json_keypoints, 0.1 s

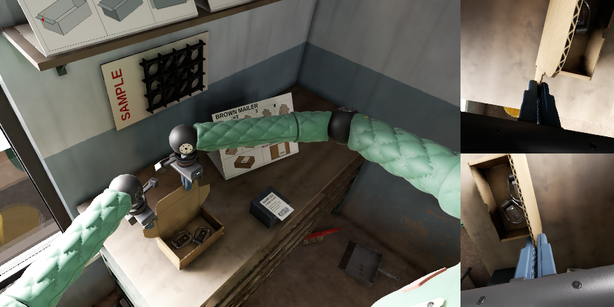R 784 27 225, -2 0 -100, 99 16 -2, 3. L 757 187 165, 1 -20 -98, -99 -16 2, 3. Base. Camera 199 342 1026, 55 -46 -69, -59 -81 7
{"right": {"points": [786.9, 27.5, 345.3, 772.7, 25.5, 225.6, 795.8, 29.3, 225.1]}, "left": {"points": [755.2, 211.4, 282.8, 745.3, 185.0, 165.6, 768.4, 188.7, 165.2]}, "base": [0.0, 0.0, 0.000]}

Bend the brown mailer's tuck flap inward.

{"right": {"points": [784.6, 28.4, 345.2, 773.2, 26.4, 225.3, 793.4, 29.7, 225.0]}, "left": {"points": [754.9, 212.8, 282.0, 746.6, 186.3, 164.8, 766.5, 189.5, 164.4]}}
